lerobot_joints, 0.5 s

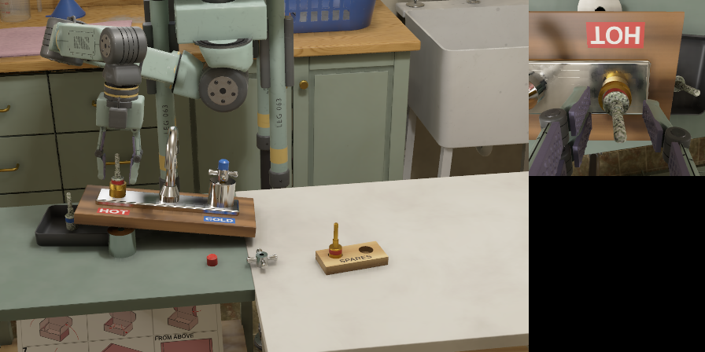R joints 98 106 -67 121 -73 100 -148, 556 -234 125, 8 -12 -99, -9 -99 12, 48. Torso joints 596. Camera 2087 -123 838, -89 10 -44, 12 99 -2
{"j1.pos": 97.6, "j2.pos": 105.5, "j3.pos": -66.7, "j4.pos": 120.7, "j5.pos": -73.1, "j6.pos": 100.1, "j7.pos": -147.8, "grip.pos": 40, "t1.pos": 596.4}

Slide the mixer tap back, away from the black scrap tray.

{"j1.pos": 96.4, "j2.pos": 105.1, "j3.pos": -68.4, "j4.pos": 120.4, "j5.pos": -74.7, "j6.pos": 99.3, "j7.pos": -147.5, "grip.pos": 36, "t1.pos": 596.4}
